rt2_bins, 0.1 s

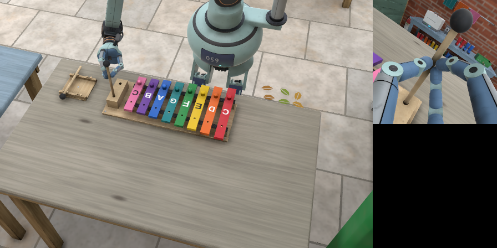R 369 -355 156, 95 33 0, 33 -95 -1, 4, tips 0 -12 146, 7 6 145, -6 6 145. Base. Camera 1298 193 1235, -58 -15 -80, -26 97 0

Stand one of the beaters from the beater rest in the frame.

0 128 128 126 128 128 128 255 128 128 128 128 128 128 128 128 128 128 128 128
